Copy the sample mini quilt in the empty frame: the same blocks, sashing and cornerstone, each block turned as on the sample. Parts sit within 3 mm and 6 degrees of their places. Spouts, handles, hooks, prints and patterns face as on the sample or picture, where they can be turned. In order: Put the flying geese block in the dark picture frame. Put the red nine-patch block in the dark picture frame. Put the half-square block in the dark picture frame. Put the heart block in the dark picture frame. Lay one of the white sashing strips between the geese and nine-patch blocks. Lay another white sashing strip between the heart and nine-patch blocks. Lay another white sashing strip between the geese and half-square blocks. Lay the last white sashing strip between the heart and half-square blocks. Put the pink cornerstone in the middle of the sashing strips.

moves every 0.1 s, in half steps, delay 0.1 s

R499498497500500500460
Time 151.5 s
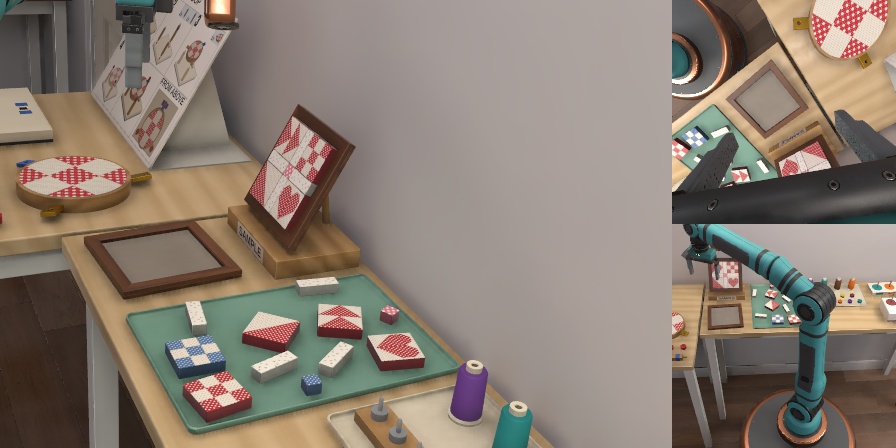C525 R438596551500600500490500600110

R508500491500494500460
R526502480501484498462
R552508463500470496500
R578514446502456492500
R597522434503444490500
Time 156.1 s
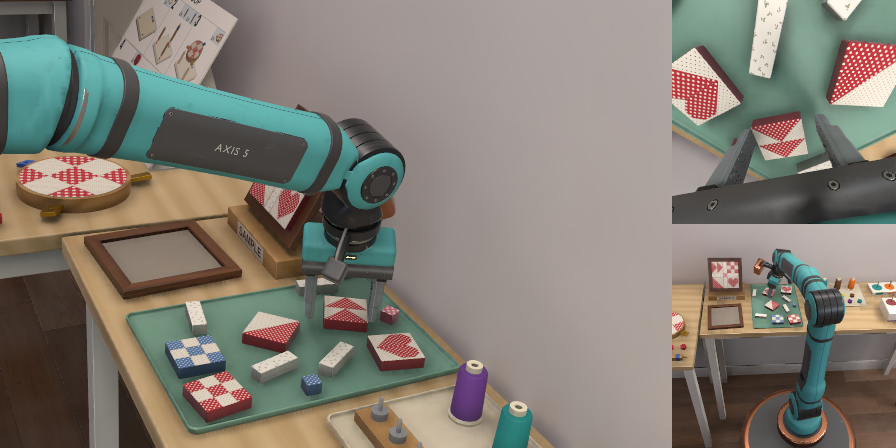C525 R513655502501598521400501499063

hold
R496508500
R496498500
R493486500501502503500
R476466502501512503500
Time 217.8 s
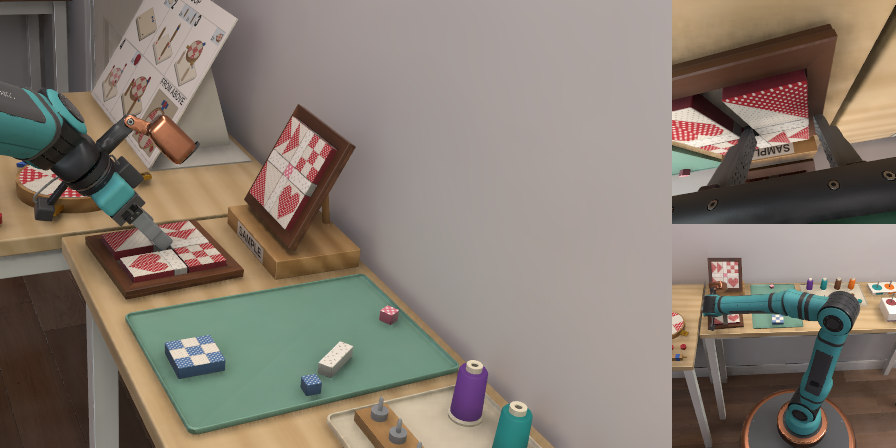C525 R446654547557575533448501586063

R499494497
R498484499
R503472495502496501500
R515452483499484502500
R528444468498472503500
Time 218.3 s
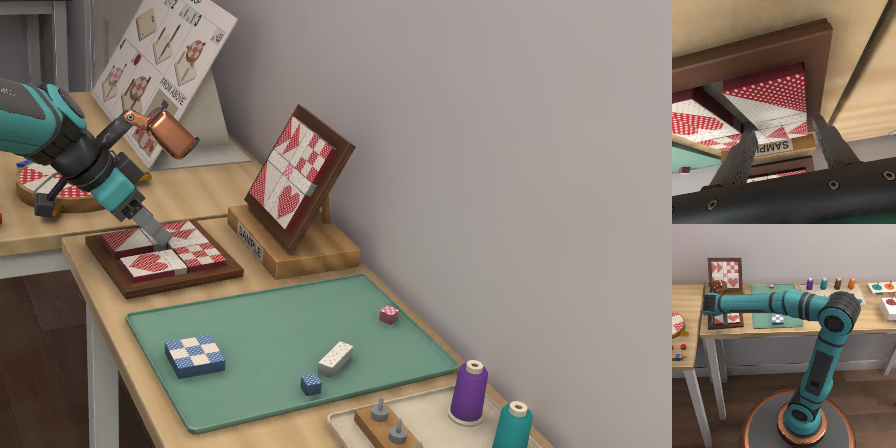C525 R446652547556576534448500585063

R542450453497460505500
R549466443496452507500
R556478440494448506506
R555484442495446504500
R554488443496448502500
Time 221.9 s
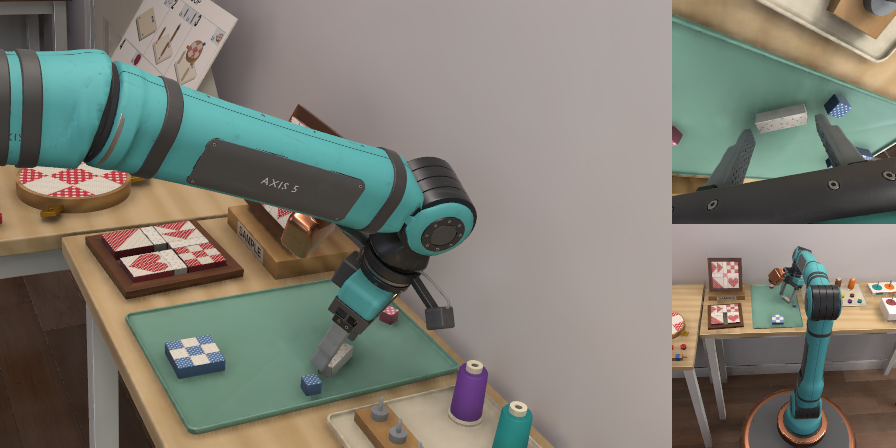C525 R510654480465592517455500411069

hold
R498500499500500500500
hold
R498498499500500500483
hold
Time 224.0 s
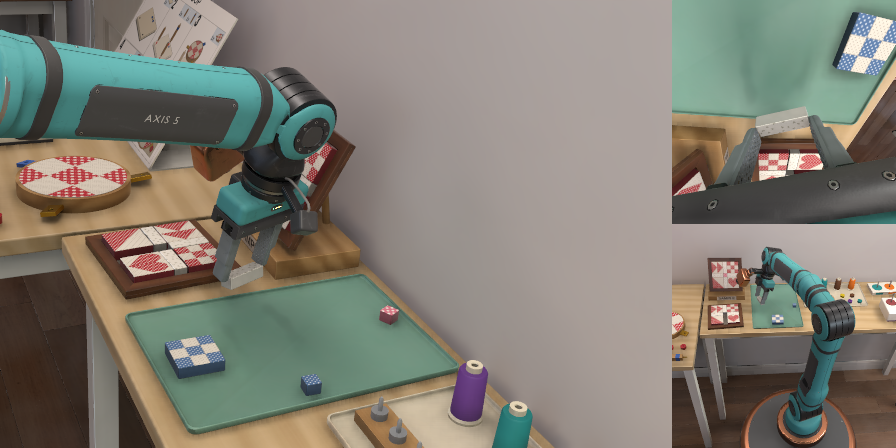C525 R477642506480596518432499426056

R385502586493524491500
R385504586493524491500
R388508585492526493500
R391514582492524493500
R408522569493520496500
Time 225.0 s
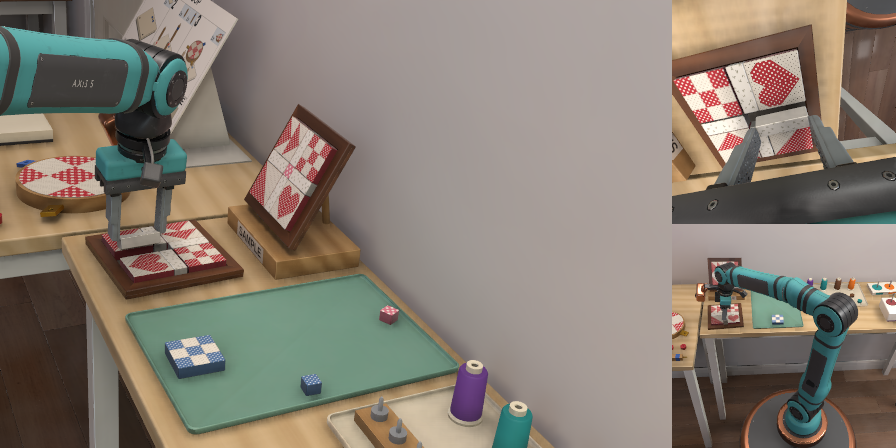C525 R441648535493599512415500448056

hold
R498504499500502500500
R498508499
R499510497
R499508497
R498506499
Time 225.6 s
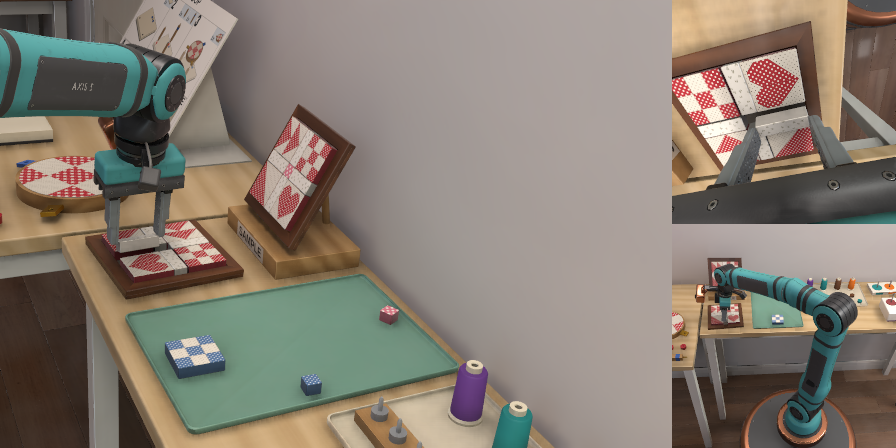C525 R441650535493599512414500449056

R497504501503500502500
R498504499514500508500
R500506496526500515500
R500510496534500522500
R501512494536500521500
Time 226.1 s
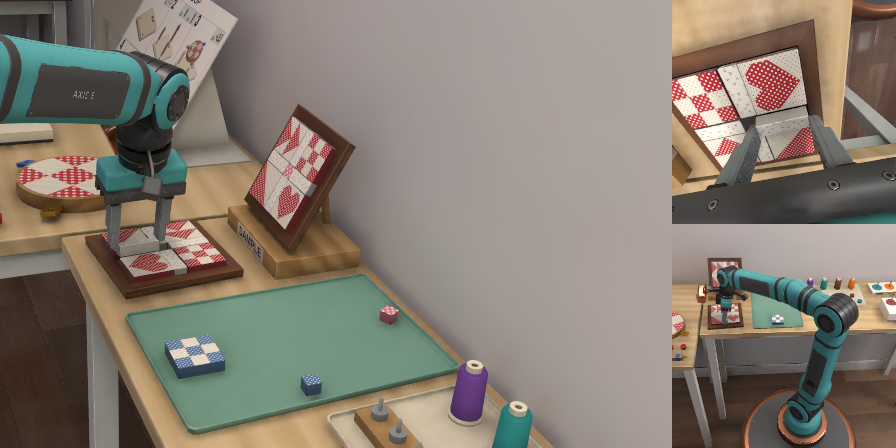C525 R441651535489598518414500448056

R499510495526500515500
R497508494
R496504495
R495504497
hold
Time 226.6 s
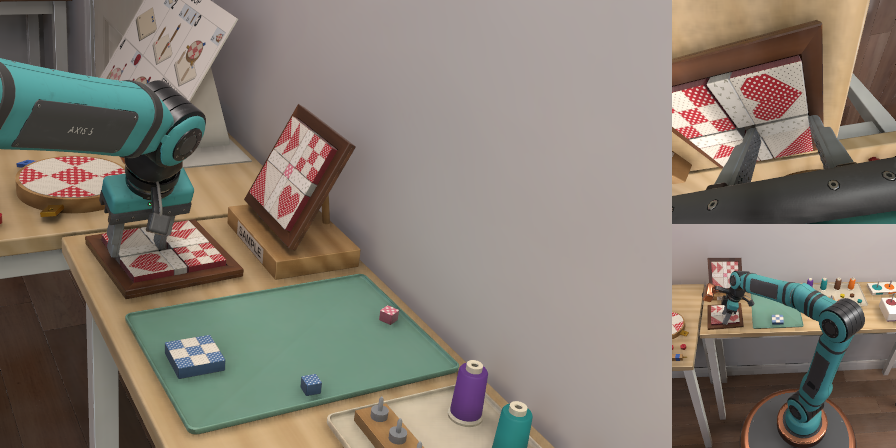C525 R441654534480592534414500448056

hold
R498498496500500500510
R498498496500500500507
hold
hold
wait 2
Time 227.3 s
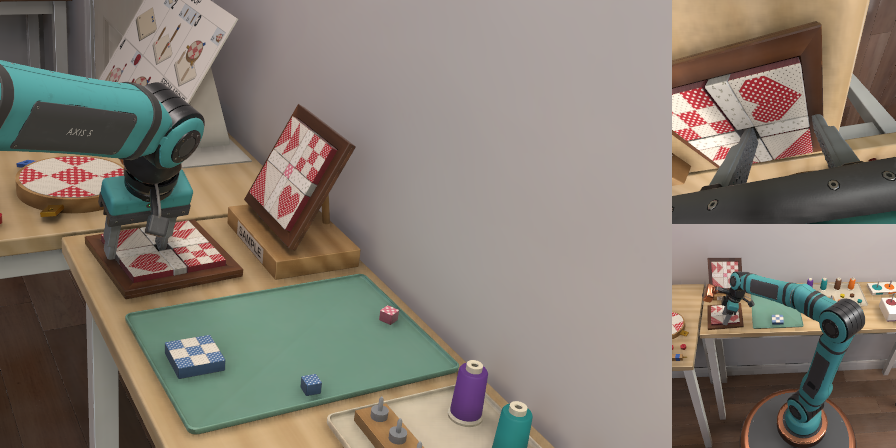C525 R440654534480592534414500449063

R498496499
R498488499
R501474498
R516456493498498499500
R537442485497494498500
R572446472491490495500
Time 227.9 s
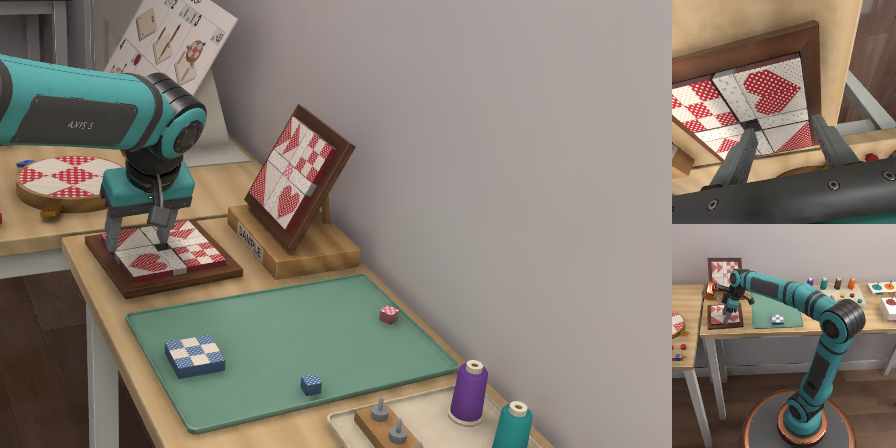C525 R443649533480592533415500448063

R602458460489486491532
R623474452485484489500
R633486448484482488500
R635492447484480488500
R635496447485480486500
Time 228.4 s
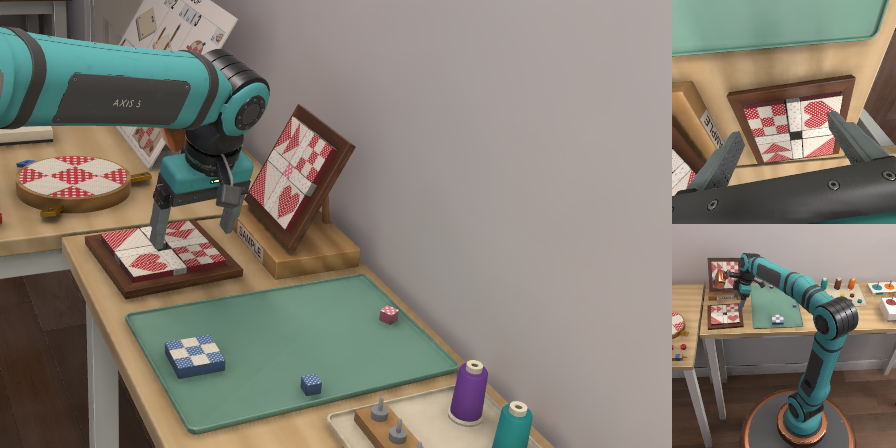C525 R464643525482596523421500439095

R635500447485480486500
R635502447485480486500
R637504448486480485500
R635506447486480485500
R635508447487482483500
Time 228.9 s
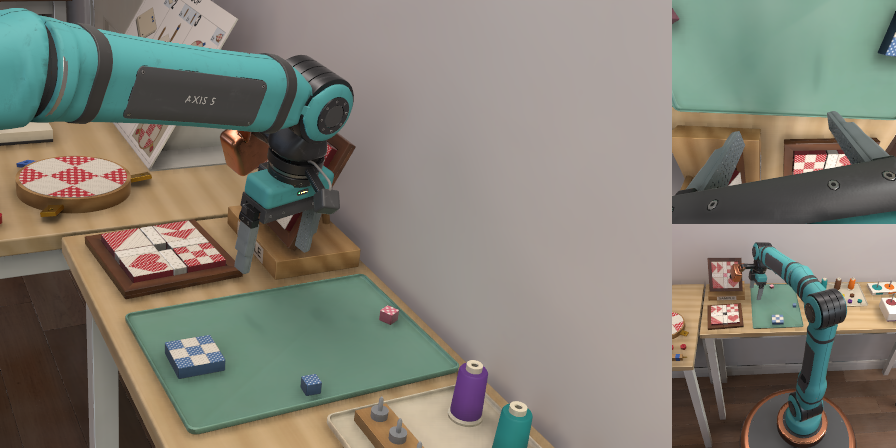C525 R492643515488599511430500428095

R633512448486482485500
R630518451489482484500
R621524452489482487500
R593528464491486488500
R561530475
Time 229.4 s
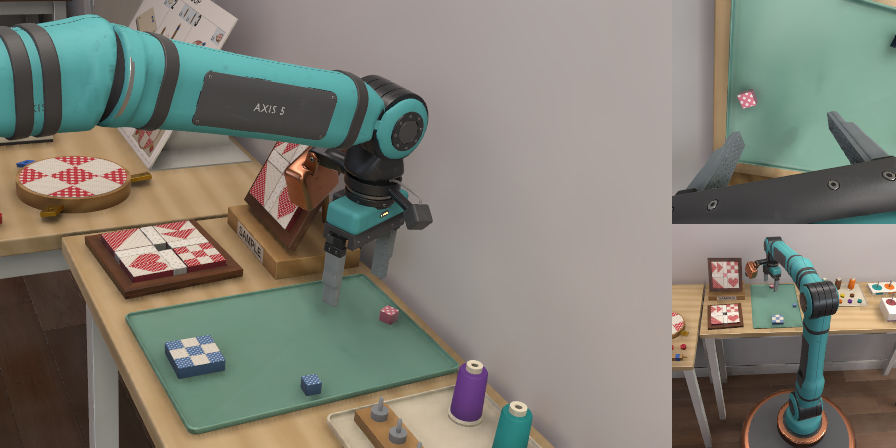C525 R521648503498600501441500419095

R529522487497496494500
R511512493
hold
hold
hold
R498506499
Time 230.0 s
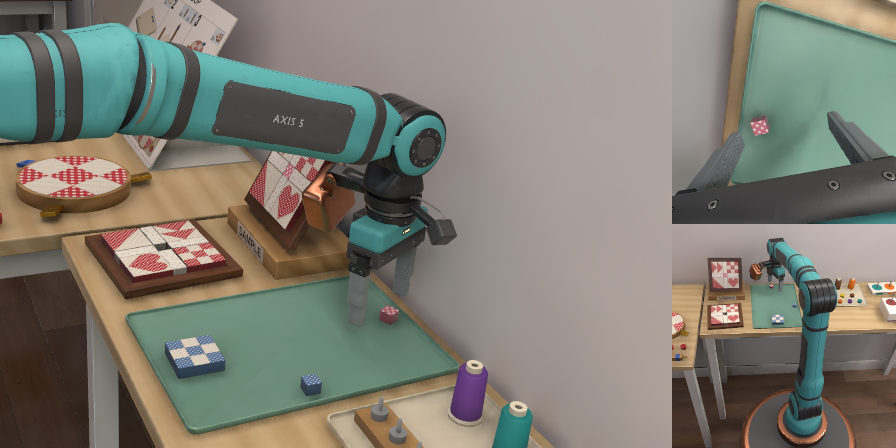C525 R525651502500600500442500418095

R497514498
R497520498
R497520498
R498516499
R499512497
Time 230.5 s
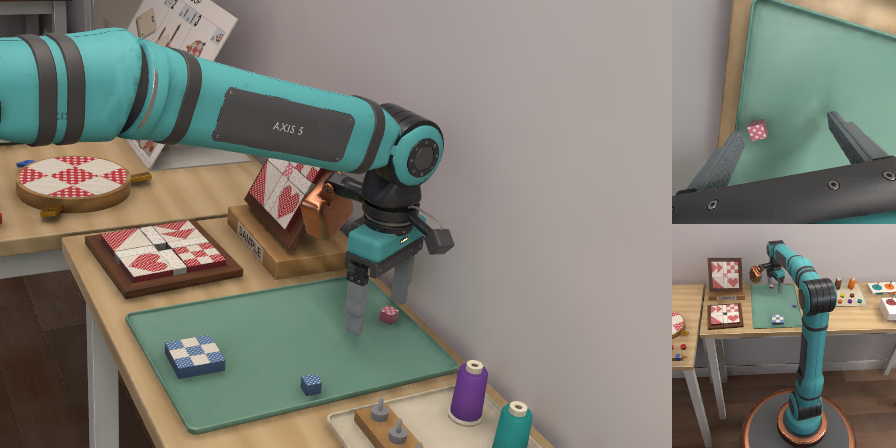C525 R524655502500600500442500418095

hold
R498502496500500500460
R498498499500500500460
R498498499500500500460
R498498499500500500460
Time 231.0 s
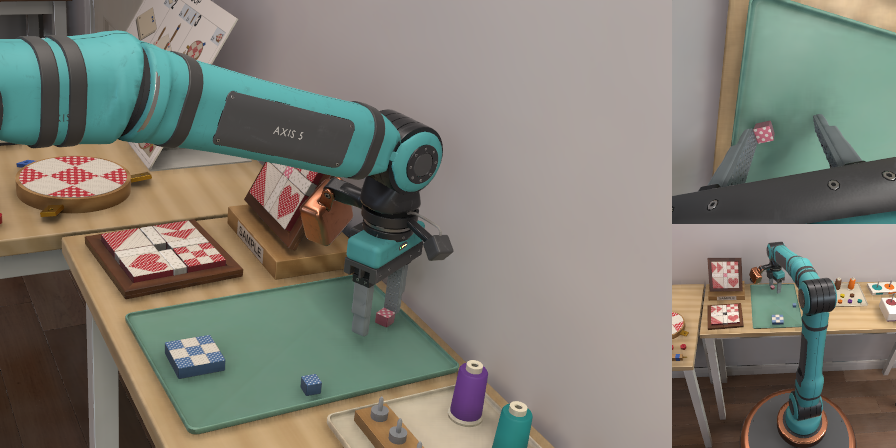C525 R524656502500600500442500418047

R498498499500500500470
hold
R499494497
R498486496
R495474497
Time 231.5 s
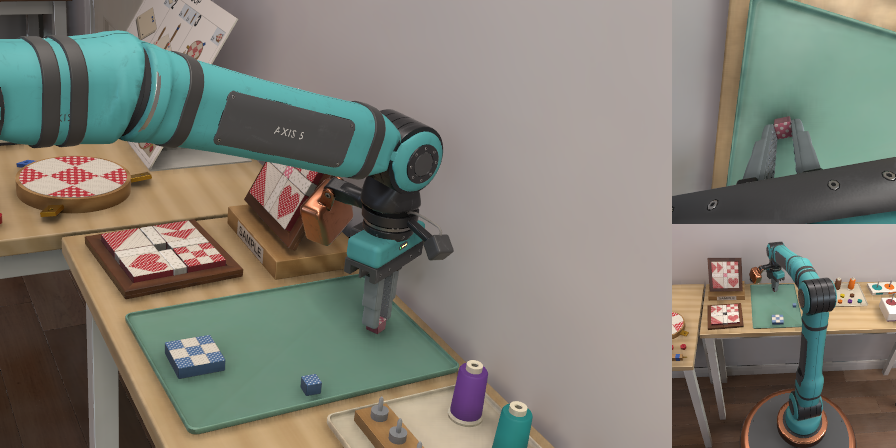C525 R524656502500600500442500418019

R480454507504502500500
R459438518506506501500
R423438533511510502500
R392452546515516502500
R371468554518518501500
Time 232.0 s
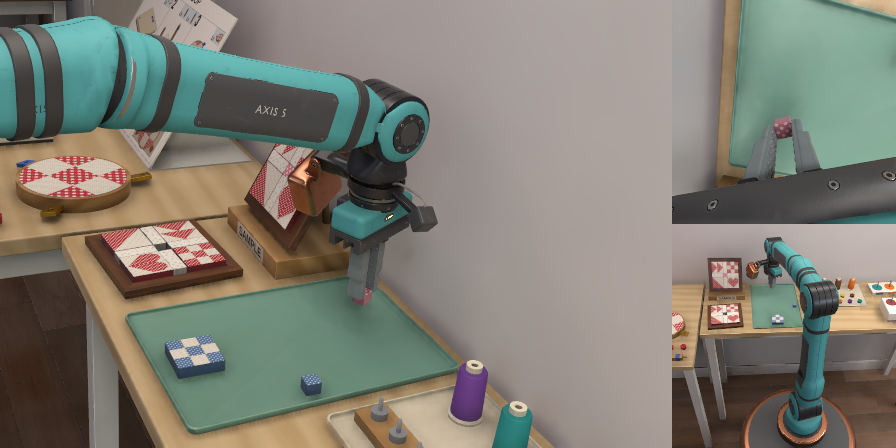C525 R517646506500600503439502421019

R363478559520520502500
R360484562520522502500
R359490563521522503500
R359494563522522501500
R360496562522522501500
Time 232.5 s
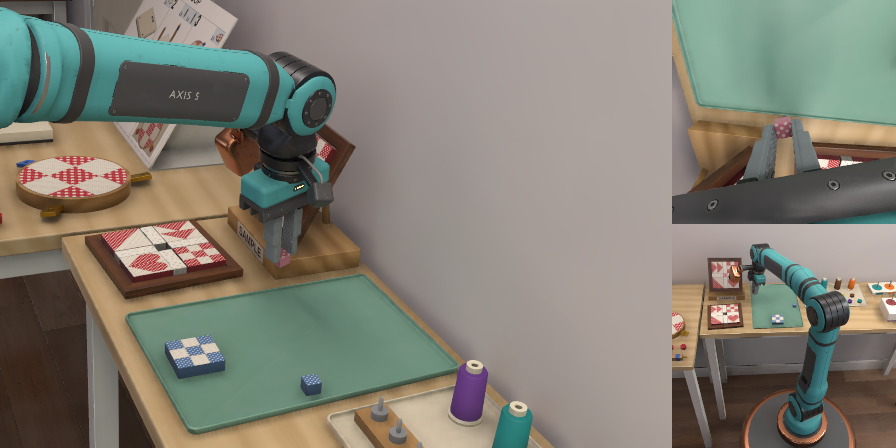C525 R486643520501598518427513433019

R360500562522522499500
R358504561522522499500
R362510561520522498500
R373516555520520498500
R400524544515516497500
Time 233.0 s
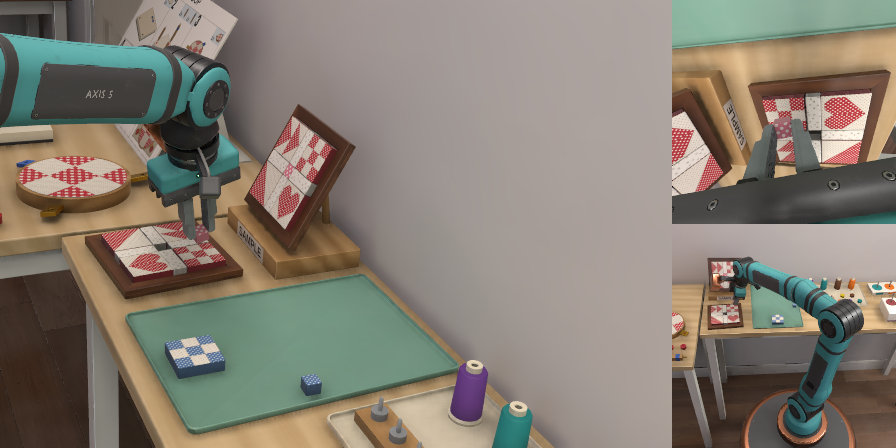C525 R460644532506595530419522446019

R433528528512510500500
R464524514
hold
hold
hold
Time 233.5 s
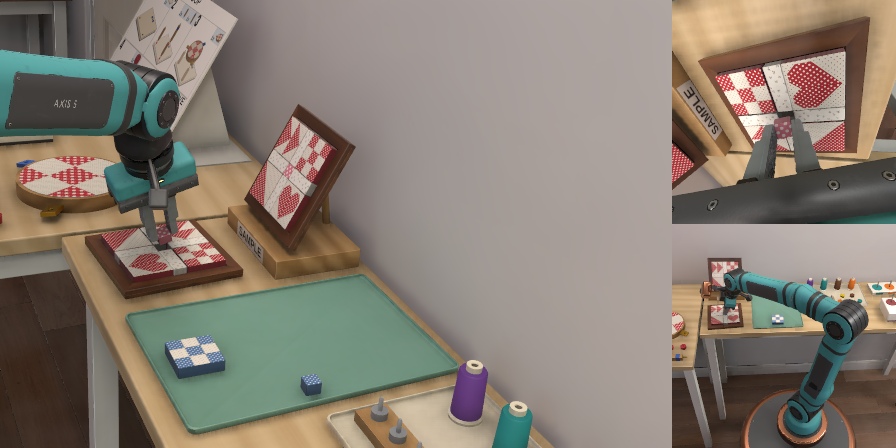C525 R449648537509593535416525453019

hold
R497502498
R497508498501502498500
R497510498
R499510497
R498504496500500500500
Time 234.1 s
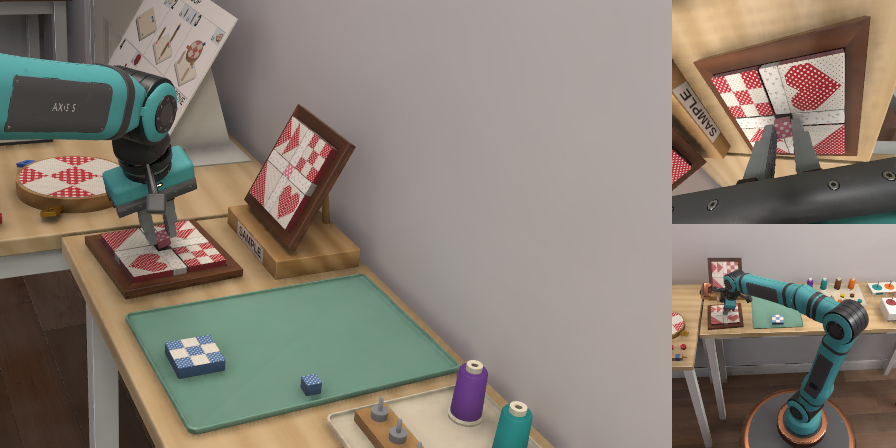C525 R449650537509593535415526453019

R499502495497500501500
R499504497481500505500
R499510502460500509500
R500516507444500513500
R500518507441500514500
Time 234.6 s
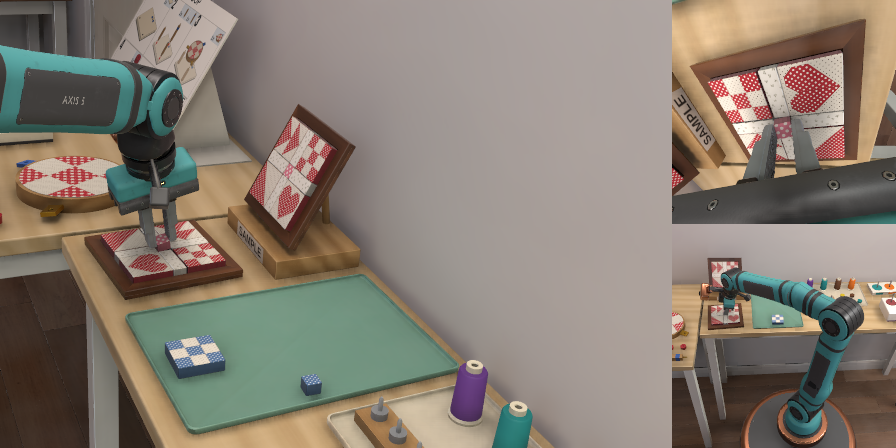C525 R449651537506597523415517451019

R500512504457500510500
hold
hold
hold
hold
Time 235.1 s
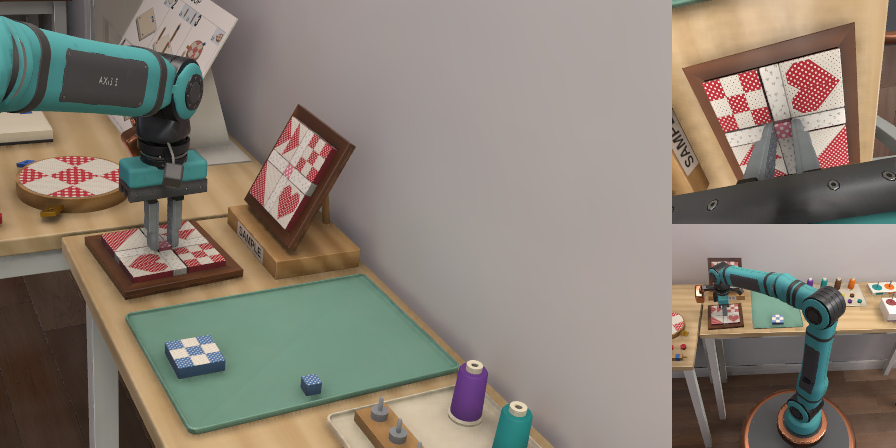C525 R449654538500600500414500449019

hold
R498498499500500500506
hold
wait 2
R498492499
R499482497
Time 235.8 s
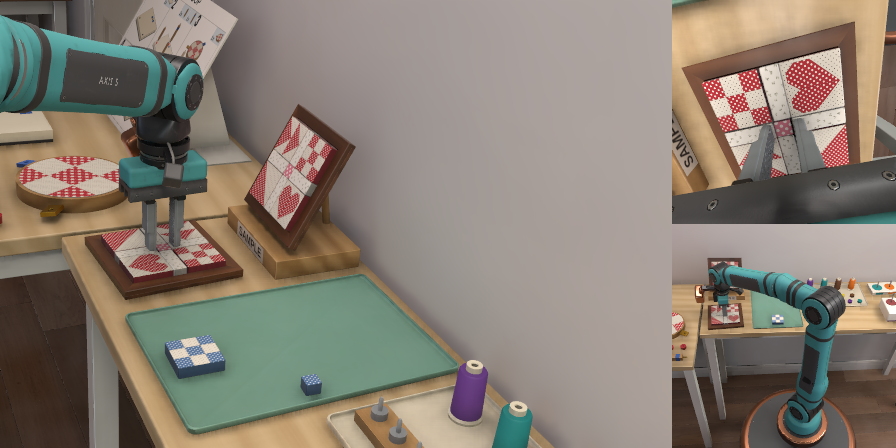C525 R449654538500600500414500449025

R498464496502500501500
R496442491505500503500
R490422478514500508540
R480408458526500515540
R471404439538500522540
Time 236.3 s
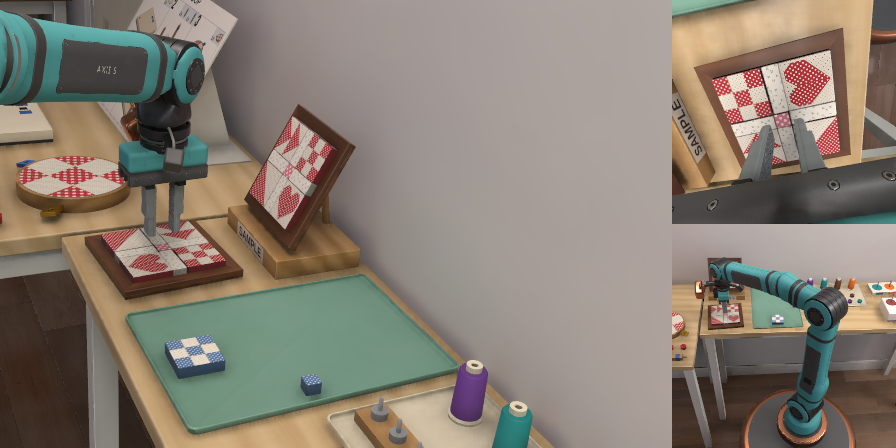C525 R449644536498600504414500449041

R466406424547500530540
R461414419553500533539
R461422419553500533500
R467436430547500527500
R475452444536500521500
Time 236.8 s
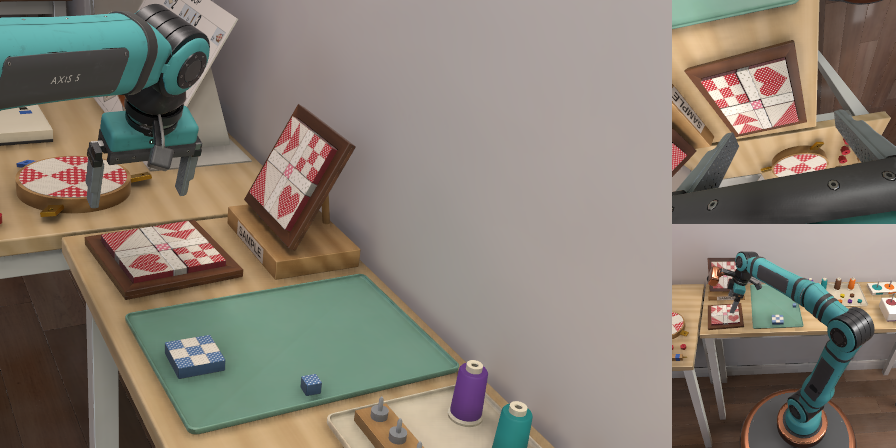C525 R442628523480592534414500449110

R482470464524500514500
R490484482
hold
hold
hold
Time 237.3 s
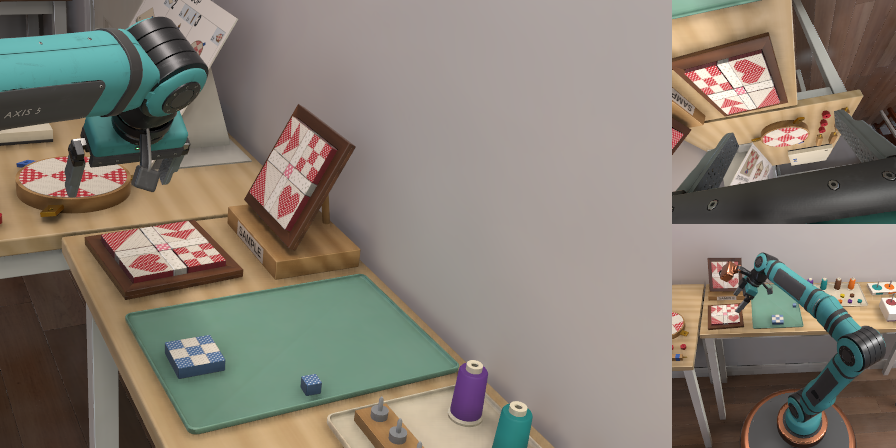C525 R439621515471582550414500449110

hold
R498498499
hold
hold
hold
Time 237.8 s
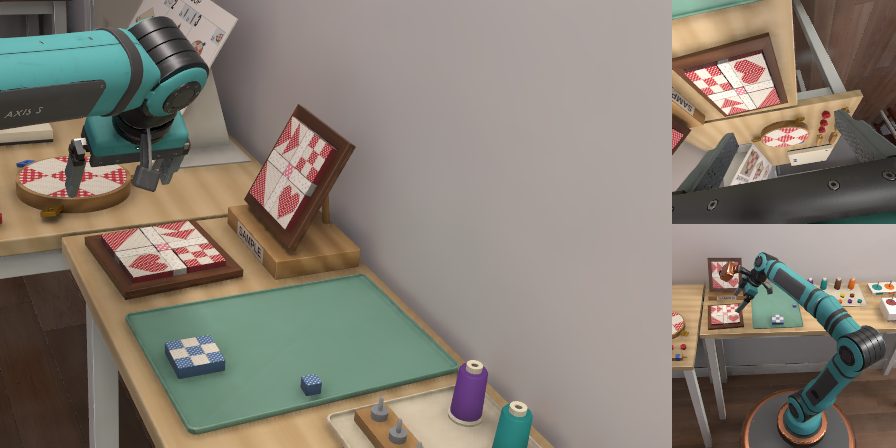C525 R439621515471582549414500449110

hold
hold
hold
hold
hold
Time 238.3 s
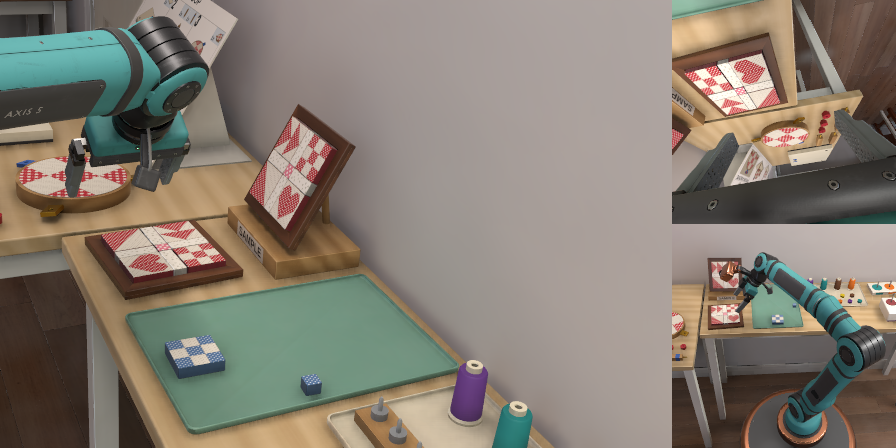C525 R439621515471582549414500449110

done
